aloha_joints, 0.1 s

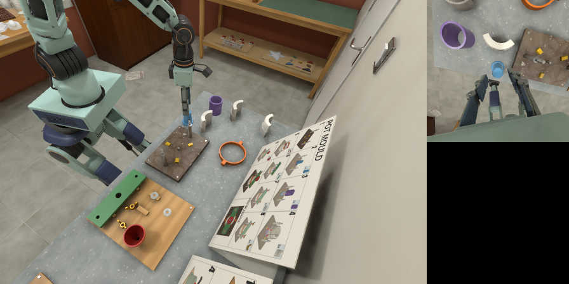R joints 24 18 40 122 -17 45 16, 410 75 947, 0 0 -100, 19 -98 0, 55. Torso joints 343. Base. Camera 602 -495 1482, -8 61 -79, 98 20 6
[0.426, 0.319, 0.706, 2.134, -0.294, 0.784, 0.273, 0.40, 0.343, 0.000, 0.000, 0.000]

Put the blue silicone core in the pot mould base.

[0.399, 0.356, 0.682, 2.143, -0.331, 0.747, 0.306, 0.40, 0.343, 0.000, 0.000, 0.000]
